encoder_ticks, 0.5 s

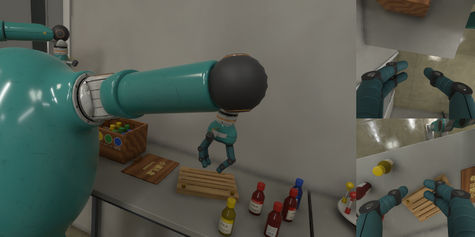R joints 96 128 -97 128 105 -73 -63, 256 -457 186, 4 9 -100, 18 98 9, 27, tips 0 -22 145, 12 22 147, -12 22 147. L joints 91 91 -66 114 -72 93 -129, 393 331 270, 0 -1 -100, -99 -12 0, 28, tips 0 23 145, 12 -22 147, -12 -22 146. Torso joints 478. Base. Camera -456 -618 541, 88 37 -29, 42 -90 12
3144,3503,942,3509,3246,1223,1334,27,0,-22,145,12,22,147,-12,22,147,3088,3088,1294,3341,1226,3112,585,28,0,23,145,12,-22,147,-12,-22,146,478,0,0,2048

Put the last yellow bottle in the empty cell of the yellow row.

3117,3577,857,3394,3255,1252,1158,27,0,-23,145,12,21,147,-12,22,147,3090,3090,1295,3341,1226,3112,585,28,0,23,145,12,-21,147,-12,-21,146,478,0,0,2048
